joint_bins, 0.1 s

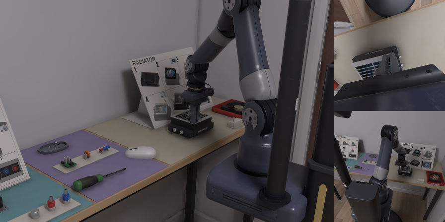R joints 23 31 103 0 47 159, 412 -150 77, 0 0 -100, 4 100 0, 8. Torso joints 491. Base. Camera -452 1210 692, 56 -76 -34, -80 -60 3

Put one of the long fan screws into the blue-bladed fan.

128 129 128 128 129 130 54 128 128 128 128
